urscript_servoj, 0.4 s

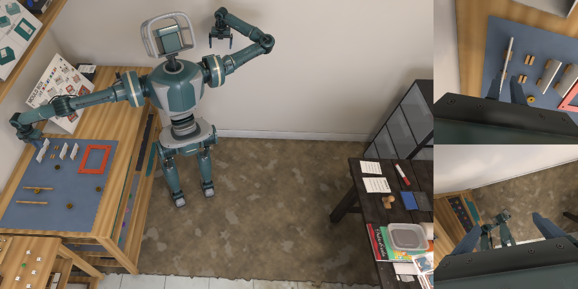R joints 147 80 -125 121 -71 103 -117, 331 -357 287, 1 1 -100, -39 -92 -1, 110. L joints 50 106 -94 52 -53 65 -86, 104 788 84, -1 1 -100, -39 -92 0, 20. Torso joints 390. Base. Camera -1120 189 1402, 55 -20 -81, -34 -94 0
servoj([2.5676, 1.4021, -2.1780, 2.1172, -1.2446, 1.8041, -2.0346]) # right
rq_move(0) # right
servoj([0.8670, 1.8571, -1.6451, 0.9134, -0.9267, 1.1316, -1.5007]) # left
rq_move(209) # left
set_torso([0.390])
set_base([0.000, 0.000, 0.0000])

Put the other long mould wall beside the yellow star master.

servoj([0.8686, 1.8508, -1.6537, 0.9082, -0.9205, 1.1285, -1.5029]) # left
set_base([0.000, 0.000, 0.0001])
